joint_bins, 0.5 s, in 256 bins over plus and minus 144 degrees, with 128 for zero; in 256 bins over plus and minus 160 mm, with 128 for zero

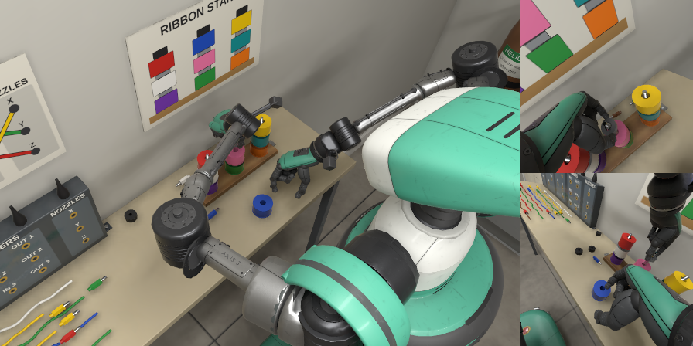R joints 93 66 -121 132 46 -32 63, 344 -92 111, -15 27 -95, 88 48 -1, 29, tips 15 17 124, 15 77 126, 6 43 74, -10 40 66, -21 39 60. L joints 80 14 -92 81 50 -58 70, 543 -96 146, -4 -18 -98, -98 20 0, 18, tips 14 -24 124, 15 -68 125, 7 -45 64, -10 -42 58, -22 -42 52. Torso joints 363. Base. Camera -38 484 1081, 39 -46 -80, -71 -70 7

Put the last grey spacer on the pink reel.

128 128 128 128 128 128 128 76 128 128 128 128 128 128 128 128 128 128 128 128 128 128 128 126 127 127 126 126 130 128 47 128 134 129 127 122 130 128 128 128 128 128 128 128 128 128 128 128 128 128
